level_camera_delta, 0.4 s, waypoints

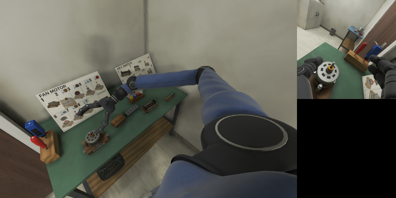R -349 574 412, -69 33 -65, -72 -45 53, 124, tips 0 -75 177, 15 72 178, -15 72 178. Base. Camera 758, 0 69 73, 100 0 0

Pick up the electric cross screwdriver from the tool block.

R455466494534487506473t500511500i500482500m500482500 B500500500
